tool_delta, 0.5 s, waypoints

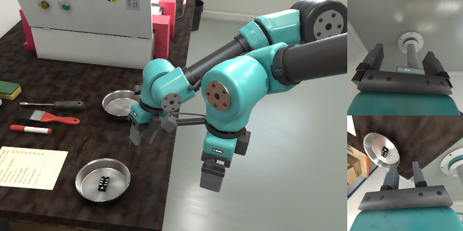R -52 638 649, -25 96 -15, 79 29 54, 34. L 113 487 428, 0 100 0, 30 0 95, 94. Camera 772, 4 65 76, 100 -6 0

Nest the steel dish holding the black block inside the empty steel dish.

R482469570507502515500 L500500500
